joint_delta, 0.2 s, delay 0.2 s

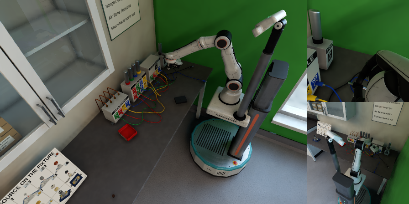R joints -9 18 107 -69 72 123, 647 -76 980, 35 -7 -94, -18 -98 1, 0, tips 23 54 154, 26 81 156, 9 64 89, -15 61 79, -31 59 72. Torso joints 507. Base. Camera -7 1182 2049, 39 -55 -73, -86 -51 -7

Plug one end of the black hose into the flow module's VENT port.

R511598398507414456500t506532480i506469479m500499501r499500500l501500500
